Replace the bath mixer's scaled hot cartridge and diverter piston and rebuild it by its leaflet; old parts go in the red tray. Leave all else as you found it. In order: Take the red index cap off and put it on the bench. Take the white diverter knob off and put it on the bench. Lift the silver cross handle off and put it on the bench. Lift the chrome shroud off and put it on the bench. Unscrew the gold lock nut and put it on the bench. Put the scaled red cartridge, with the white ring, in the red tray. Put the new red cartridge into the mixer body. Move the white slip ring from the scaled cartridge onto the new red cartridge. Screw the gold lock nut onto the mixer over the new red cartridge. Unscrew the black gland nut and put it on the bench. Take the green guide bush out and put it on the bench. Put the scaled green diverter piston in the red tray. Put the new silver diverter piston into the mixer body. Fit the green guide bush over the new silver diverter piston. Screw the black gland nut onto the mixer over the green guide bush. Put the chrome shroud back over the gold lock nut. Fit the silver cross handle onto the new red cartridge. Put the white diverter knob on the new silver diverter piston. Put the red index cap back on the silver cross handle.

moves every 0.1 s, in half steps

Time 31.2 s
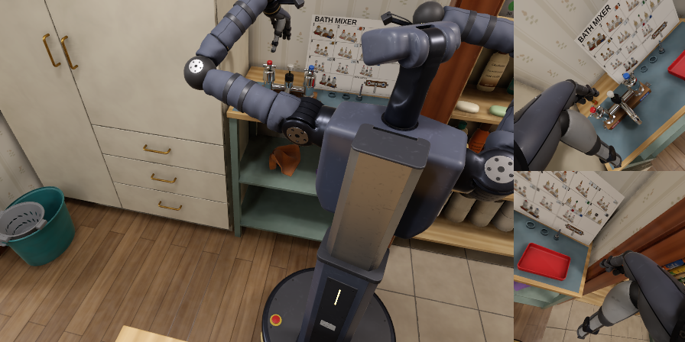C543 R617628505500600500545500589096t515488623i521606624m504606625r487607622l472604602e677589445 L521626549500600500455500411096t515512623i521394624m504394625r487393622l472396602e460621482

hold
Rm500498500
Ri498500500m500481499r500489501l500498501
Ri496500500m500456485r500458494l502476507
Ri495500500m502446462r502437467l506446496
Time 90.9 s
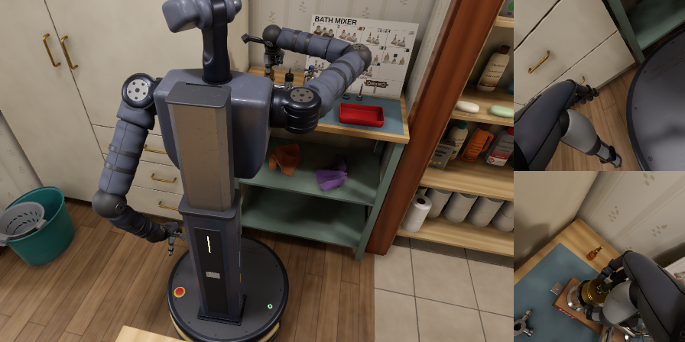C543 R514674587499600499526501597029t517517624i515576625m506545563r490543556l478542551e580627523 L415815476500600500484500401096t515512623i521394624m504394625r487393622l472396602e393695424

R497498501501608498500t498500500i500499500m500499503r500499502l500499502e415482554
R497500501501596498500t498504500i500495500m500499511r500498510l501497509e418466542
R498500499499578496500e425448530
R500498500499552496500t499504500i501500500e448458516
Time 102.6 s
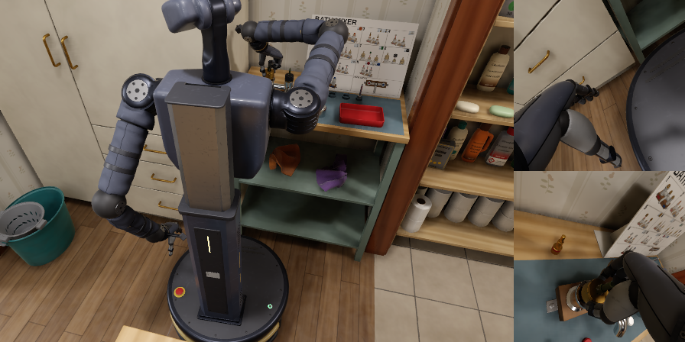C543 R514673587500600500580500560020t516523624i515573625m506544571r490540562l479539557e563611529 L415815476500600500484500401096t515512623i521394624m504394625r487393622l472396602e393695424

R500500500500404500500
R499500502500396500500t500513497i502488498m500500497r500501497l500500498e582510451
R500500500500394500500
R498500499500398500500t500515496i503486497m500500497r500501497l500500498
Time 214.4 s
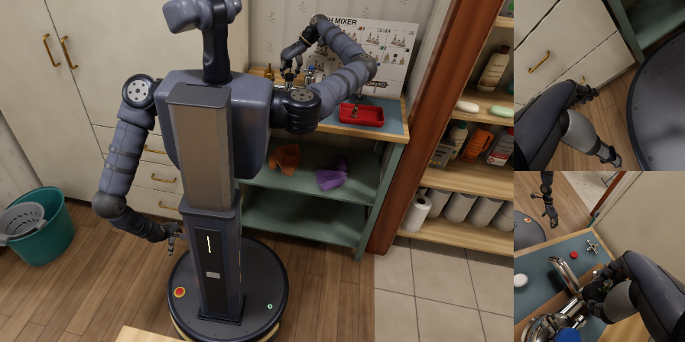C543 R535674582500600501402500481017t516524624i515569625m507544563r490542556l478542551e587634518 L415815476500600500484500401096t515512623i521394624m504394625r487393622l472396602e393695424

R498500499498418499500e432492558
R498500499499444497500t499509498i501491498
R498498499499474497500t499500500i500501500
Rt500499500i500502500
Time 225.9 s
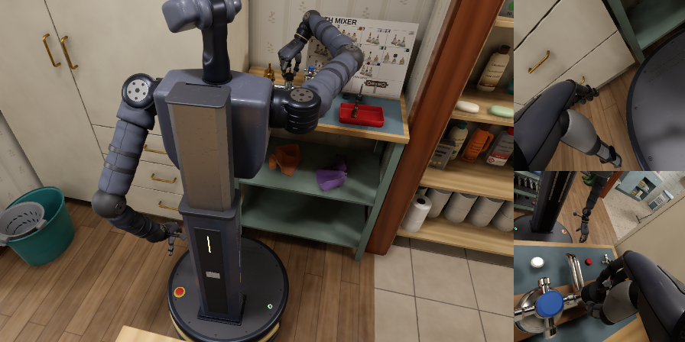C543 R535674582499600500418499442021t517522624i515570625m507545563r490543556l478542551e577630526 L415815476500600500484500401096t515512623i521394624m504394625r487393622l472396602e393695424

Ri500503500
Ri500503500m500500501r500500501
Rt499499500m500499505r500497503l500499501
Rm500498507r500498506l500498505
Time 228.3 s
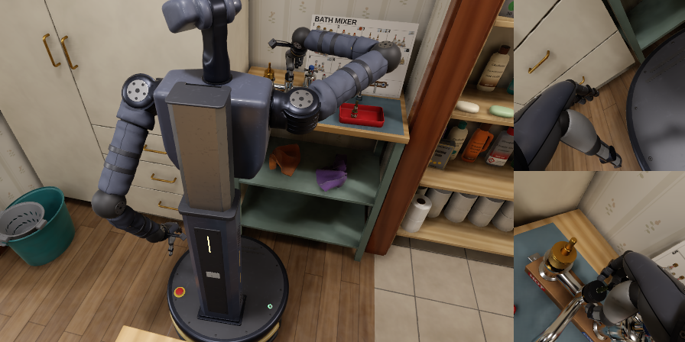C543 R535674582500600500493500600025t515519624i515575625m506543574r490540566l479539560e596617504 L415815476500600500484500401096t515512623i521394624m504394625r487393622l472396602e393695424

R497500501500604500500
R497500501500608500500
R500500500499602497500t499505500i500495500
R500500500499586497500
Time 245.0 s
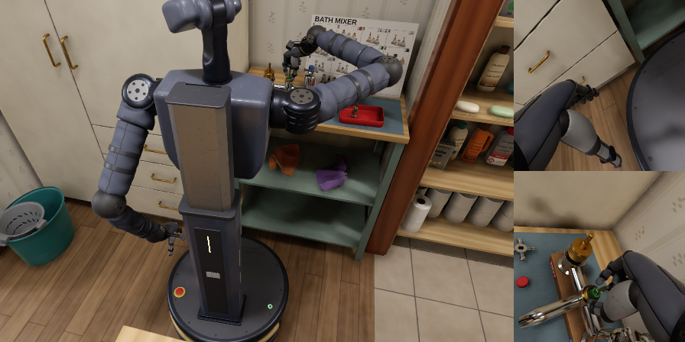C543 R535674582495600497448500585015t515526624i515568625m506544574r490540566l479539559e600628501 L415815476500600500484500401096t515512623i521394624m504394625r487393622l472396602e393695424

Rt500505500i500496500
Rt500505500i500496500
Rt500504500i500496500
Rt500504500i500496500
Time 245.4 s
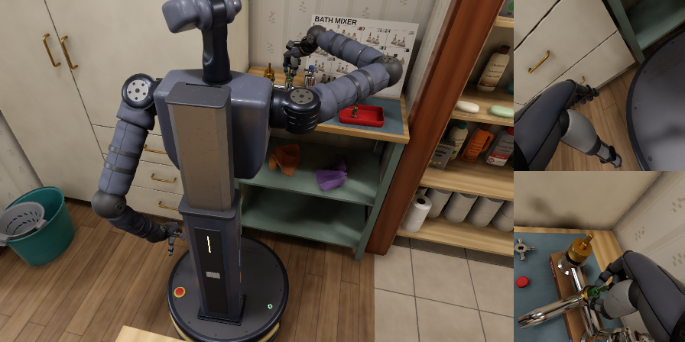C543 R535674582495600497448500585007t515531624i516563625m506544574r490540566l479539559e600628501 L415815476500600500484500401096t515512623i521394624m504394625r487393622l472396602e393695424

Rt500504500i500495500
Rt500502500i501495500
Rt500503499i500497499
Rt500506498i500495498m500500497r500500497l500500498
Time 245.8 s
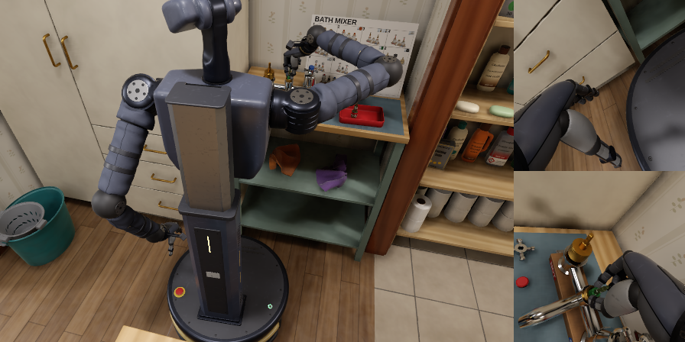C543 R535674582495600497448500585004t515532625i516560626m506544574r490540566l479539559e600628501 L415815476500600500484500401096t515512623i521394624m504394625r487393622l472396602e393695424

hold
Rt500508498i501494498m500500497r500500497l500500497
Rm500500497r500500497
Rt501507498m500500497l501501498
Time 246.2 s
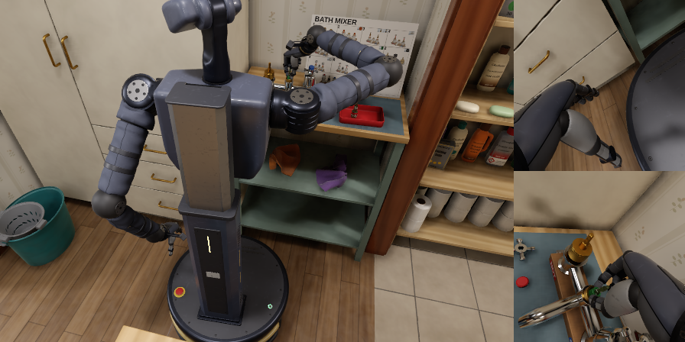C543 R535674582495600497448500585003t515534624i516560625m506544570r490540561l479539556e600628501 L415815476500600500484500401096t515512623i521394624m504394625r487393622l472396602e393695424

R500498500
R500492500m500500497r500501498l500501498
R500480500
R500462500
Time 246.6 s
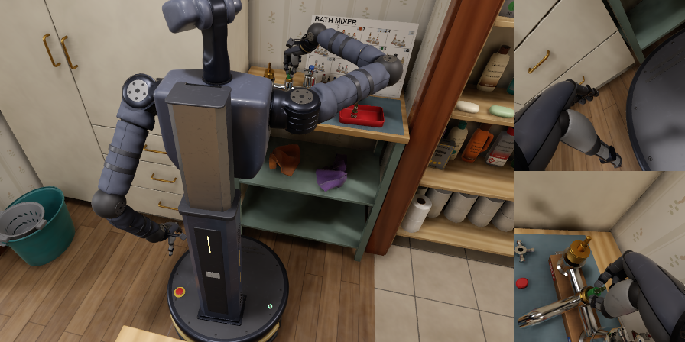C543 R535671582495600497448500585003t515534624i516561625m506544567r490541559l478541554e600627501 L415815476500600500484500401096t515512623i521394624m504394625r487393622l472396602e393695424

R500446500
R500432500
R499426497
R495448490500496500500
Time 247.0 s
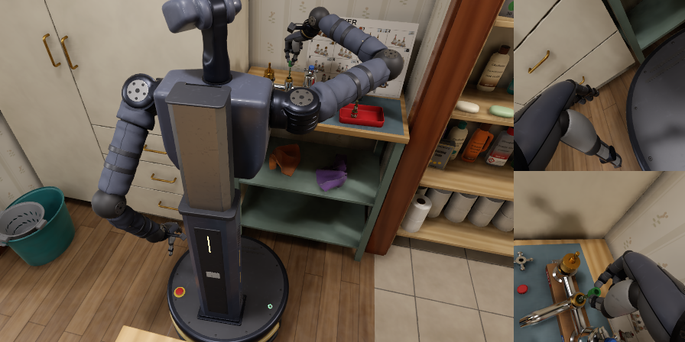C543 R535657582495600497448500585003t515534624i516561625m506544567r490541559l478541554e600623501 L415815476500600500484500401096t515512623i521394624m504394625r487393622l472396602e393695424

R488482479500492500500
R478522463500484500500e509504486
R468552449500478500500
R461568439500476500500
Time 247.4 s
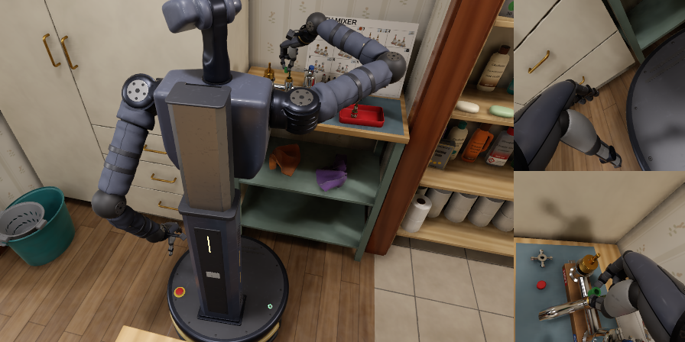C543 R530663573496600497437500578003t515534624i516561625m506544567r490541559l478541554e601624499 L415815476500600500484500401096t515512623i521394624m504394625r487393622l472396602e393695424

R459574434500474500500
R460574432498474499500
R461574434497474501500
R465578442499476502500e504526493
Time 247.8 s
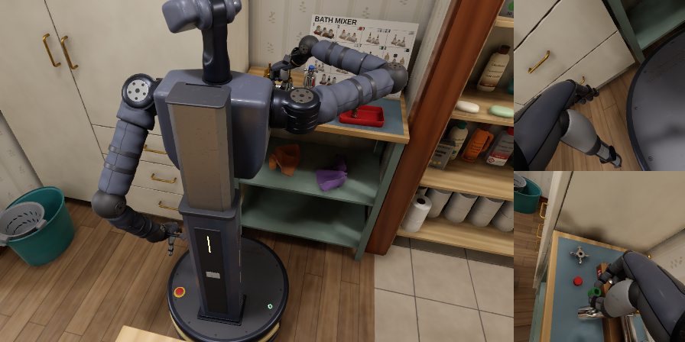C543 R521679558496600495423500564003t515534624i516561625m506544567r490541559l478541554e604631496 L415815476500600500484500401096t515512623i521394624m504394625r487393622l472396602e393695424

R470580452500480500500
R480572470500488500500
R492560487
R499542497
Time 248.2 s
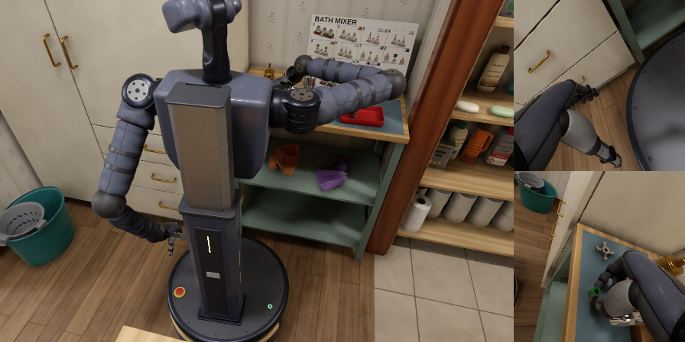C543 R518693553497600495419500558003t515534624i516561625m506544567r490541559l478541554e604636495 L415815476500600500484500401096t515512623i521394624m504394625r487393622l472396602e393695424

R500524500
R500510500
hold
hold
R500500500t501505499i501495499
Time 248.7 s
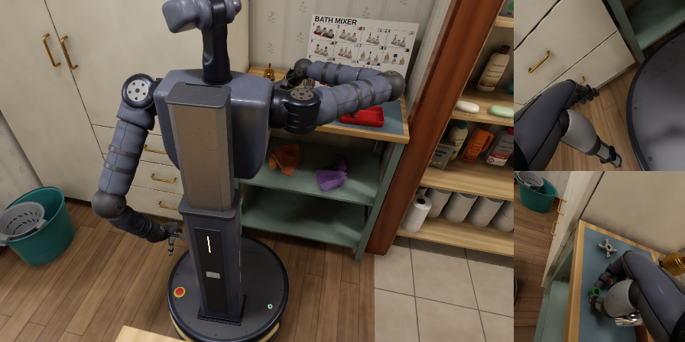C543 R518696553497600495419500558003t515534624i516561625m506544567r490541559l478541554e604637496 L415815476500600500484500401096t515512623i521394624m504394625r487393622l472396602e393695424

Rt500502500i500498500
Rt500499500i500501500
Rt500498500i500502500
Rt500497500i500503500
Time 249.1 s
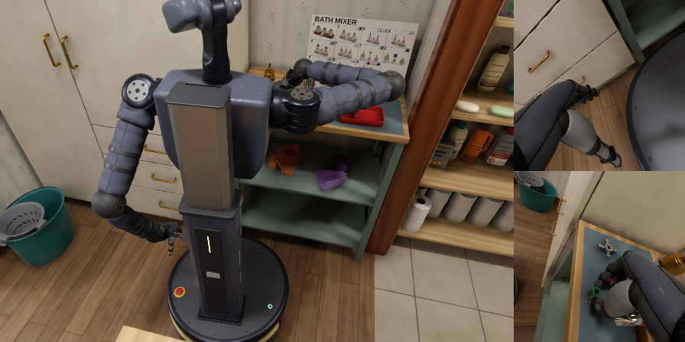C543 R518696553497600495419500559006t515532625i516562626m506544566r490541559l478541554e604637496 L415815476500600500484500401096t515512623i521394624m504394625r487393622l472396602e393695424

Rt500496500i499504500
Rt500494500i499505500m500499503r500500502l500499502
Rm500498504r500500503l501498503
Rm500498504r500500504
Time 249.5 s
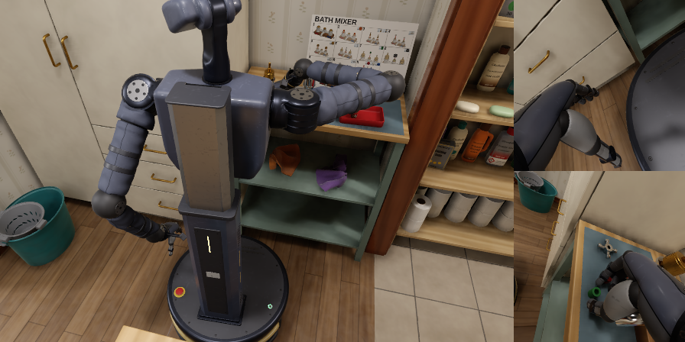C543 R518696553497600495419500559013t515526625i515567626m506543569r490541561l479539556e604637496 L415815476500600500484500401096t515512623i521394624m504394625r487393622l472396602e393695424

Rm500500502l501499502
Rm500500502r500500502l500500502
Rr500500502
Rm500501502l500500501
R500490500r500500502l500500501
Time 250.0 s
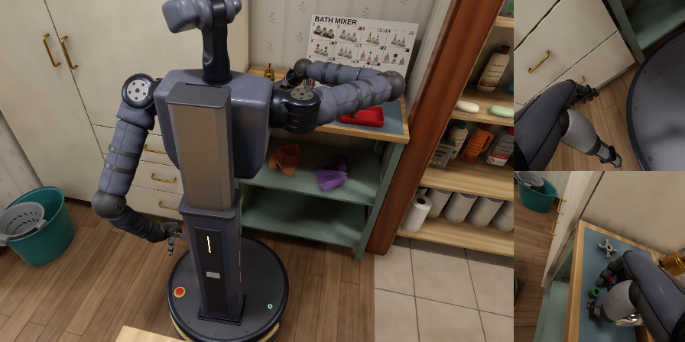C543 R518696553497600495419500558015t515525625i515568626m506542573r490541565l479539559e604637496 L415815476500600500484500401096t515512623i521394624m504394625r487393622l472396602e393695424

R500478500
R501458503m500501501
R506442508t500503500i500497500
R516434527501508498500t501508498i501492498r500500499e500470500
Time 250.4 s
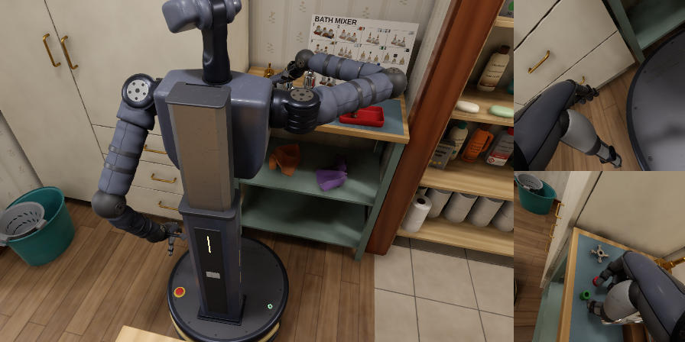C543 R519686554497600495419500559013t515527624i515566626m507543574r490541566l479539559e604635495 L415815476500600500484500401096t515512623i521394624m504394625r487393622l472396602e393695424

R525430544503518499500t500503500i500497500r500499500e497466503
R534434558503524499500t500508498i501492498m500500499r500500499l500501499e493468508
R538442563503526497500t500497501i500502501m500500501r499500500l501500500
R539444566503528497500t500497501l500500501
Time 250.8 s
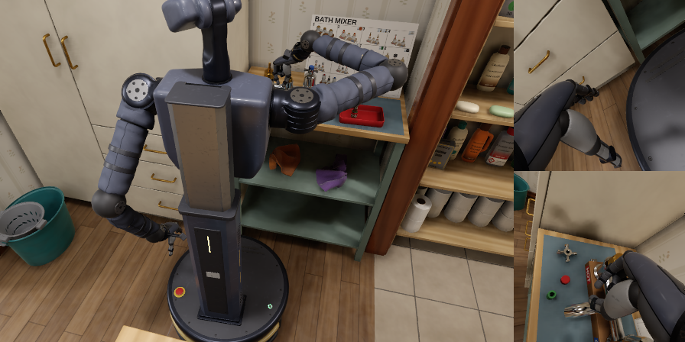C543 R526673567498600498431500573007t515531624i516562625m507543574r490540566l479539559e603628496 L415815476500600500484500401096t515512623i521394624m504394625r487393622l472396602e393694424

R539446566503528497500i499504501r500500501l500500501
R536448563503524497500
R532454555503522497500
R525466540501516496500
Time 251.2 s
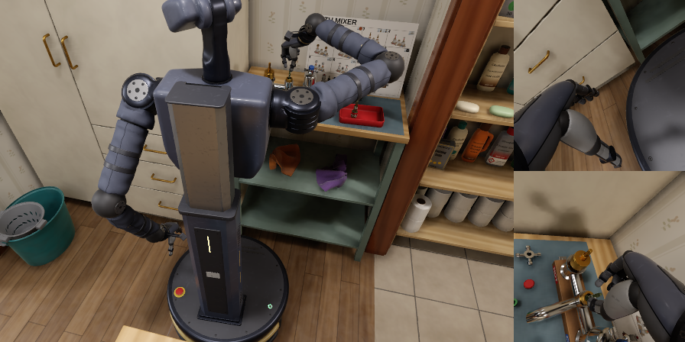C543 R534662580499600500445500584010t515528625i515564626m507544575r490540566l478539560e600624500 L415815476500600500484500401096t515512623i521394624m504394625r487393622l472396602e393694424

R515478524501510498500
R507490511
hold
R500500500
hold
R500502500
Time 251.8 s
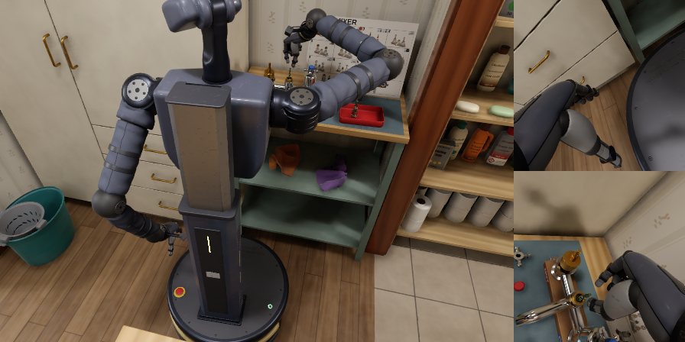C543 R535660582500600500447500585010t515528625i515564626m507544575r490540566l478539560e599623501 L415815476500600500484500401096t515512623i521394624m504394625r487393622l472396602e393694424

R500514500e501498498
R500528500
R500544500
R502556501
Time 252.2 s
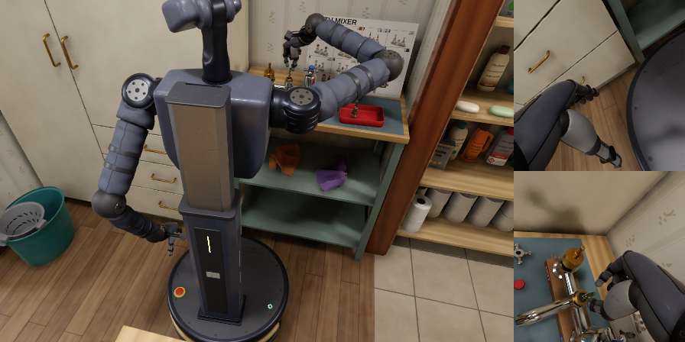C543 R535666582500600500447500585010t515528625i515564626m507544575r490540566l478539560e600624501 L415815476500600500484500401096t515512623i521394624m504394625r487393622l472396602e393694424

R502548501
R500530500
R498514499
hold
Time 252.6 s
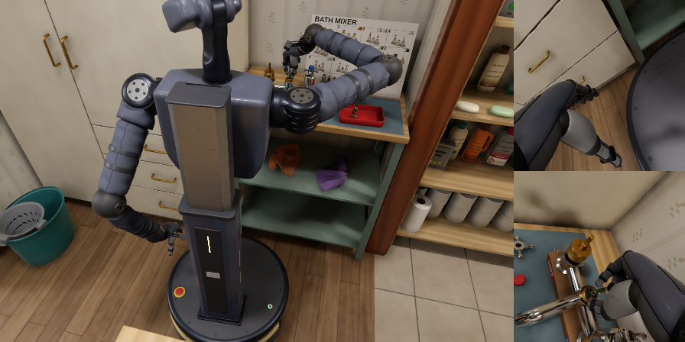C543 R535673582500600500447500585010t515528625i515564626m507544575r490540566l478539560e600627501 L415815476500600500484500401096t515512623i521394624m504394625r487393622l472396602e393694424

hold
Rt500506500i501495500
Ri501494500
Rt500506500i501494500
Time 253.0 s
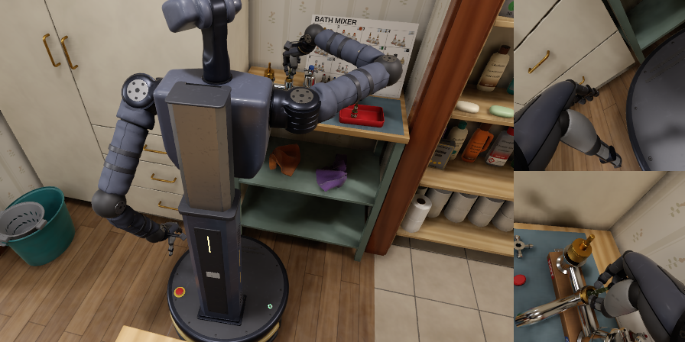C543 R535673582500600500447500585003t515533625i516560626m507544575r490540566l478539560e600627501 L415815476500600500484500401096t515512623i521394624m504394625r487393622l472396602e393694424

Rt500506500i501494500
Rt499505500i500494500
Rt499506500i500494500
Rt500504498i500496498m500500499r500500499
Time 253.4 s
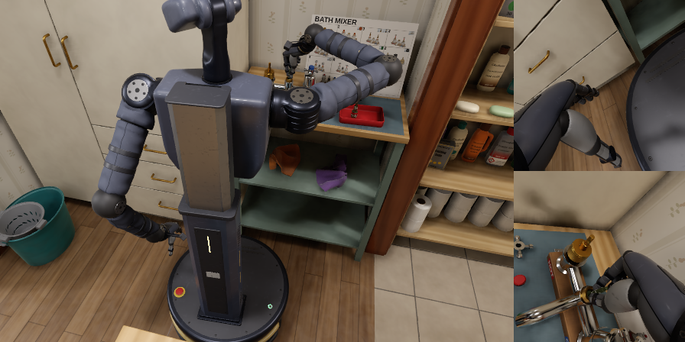C543 R535673582500600500447500585000t515537625i516556627m507544575r490540566l478539560e600627501 L415815476500600500484500401096t515512623i521394624m504394625r487393622l472396602e393694424

Rt501506498i501495498m500500497r500500497l501500498
hold
Rt501505498m500500497r500500497l501500497
Rm500500497r500500497
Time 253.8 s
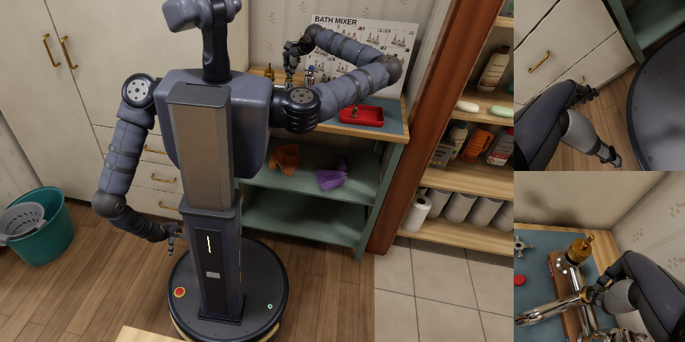C543 R535673582500600500447500585000t515537625i516556626m507544572r490540563l479539557e600627501 L415815476500600500484500401096t515512623i521394624m504394625r487393622l472396602e393694424

hold
Rm500500498r500501498l500501499
hold
Re502520501
Re501540504
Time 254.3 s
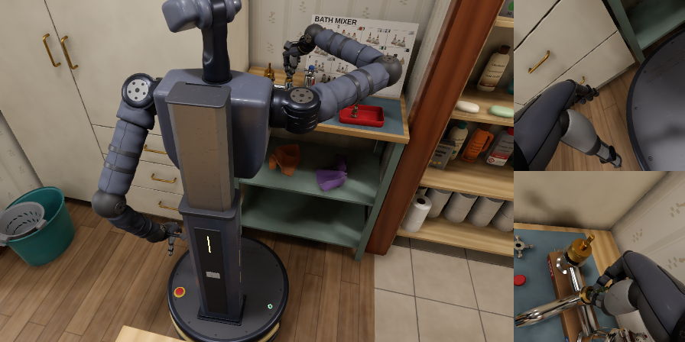C543 R535673582500600500447500585000t515537624i516556626m507544569r490541561l479540555e600629501 L415815476500600500484500401096t515512623i521394624m504394625r487393622l472396602e393694424

Re501548504
Re496554505
Re493556508
Re491556508
